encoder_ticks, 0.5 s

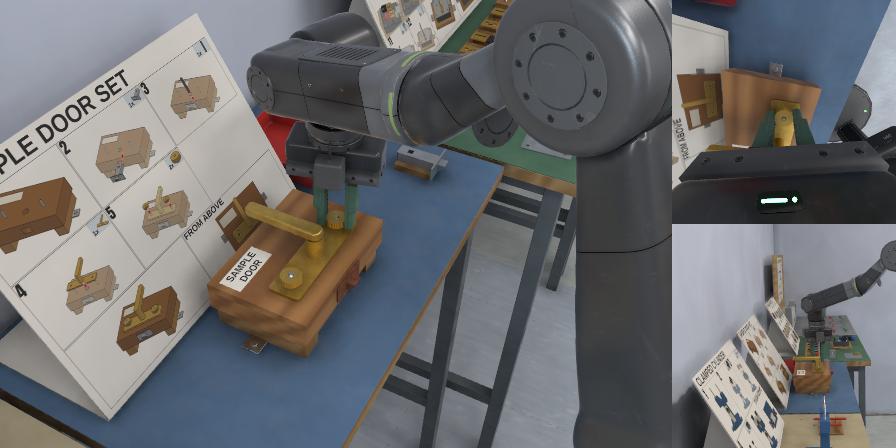R joints -20 34 76 0 71 -127, 572 120 94, 0 0 -100, -54 -84 0, 24. Torso joints 378. Base. Camera -51 343 688, 69 -25 -68, -34 -94 0
1817,2431,2909,2048,2850,600,24,378,0,0,2048

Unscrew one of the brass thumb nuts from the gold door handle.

1817,2431,2910,2048,2850,137,39,378,0,0,2048
